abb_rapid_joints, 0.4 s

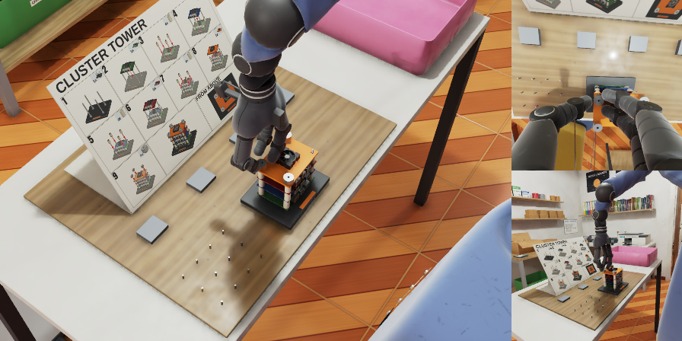R joints 131 16 -117 126 -58 23 -92, 558 12 145, 1 -4 -100, 33 -94 4, 15, tips 0 -19 177, 15 18 178, -15 19 179. Torso joints 554. Camera -79 463 1088, 51 -35 -78, -57 -82 0
MoveAbsJ [130.8,15.9,-117.4,126.2,-57.8,23.0,-92.1], vmax, fine, tool0;
g_MoveTo 14.9;
Set_thumb [0.0,-19.1,176.6];
Set_index [15.2,17.7,177.9];
Set_middle [-15.2,18.8,178.6];
Set_torso [554.3];

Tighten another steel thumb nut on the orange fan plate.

MoveAbsJ [130.2,15.8,-118.0,126.5,-57.2,21.9,-98.9], vmax, fine, tool0;
Set_thumb [0.0,-19.5,176.8];
Set_index [15.2,17.2,178.4];
Set_middle [-15.2,18.1,178.4];
